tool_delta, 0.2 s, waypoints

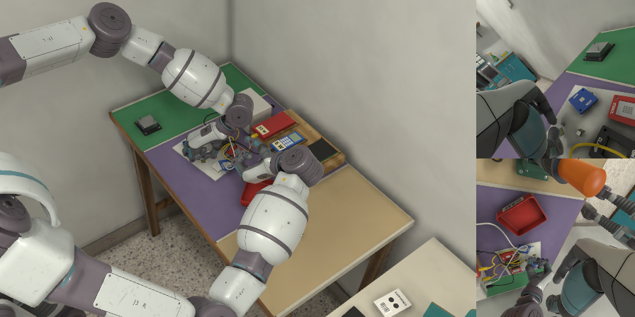R 26 1022 985, -39 6 92, -59 75 -30, 12, tips 21 35 153, 23 81 155, 9 54 93. L -111 1216 1113, -3 100 -1, 98 3 19, 0, tips 24 -46 133, 27 -72 135, 9 -54 85. Base. Camera 1234, 1 74 68, 100 -1 0

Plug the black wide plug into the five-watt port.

R501500500500500500501t500500500i500500500m500500500 L500504503505500497508t500508501i499494501m500500507 B500500500
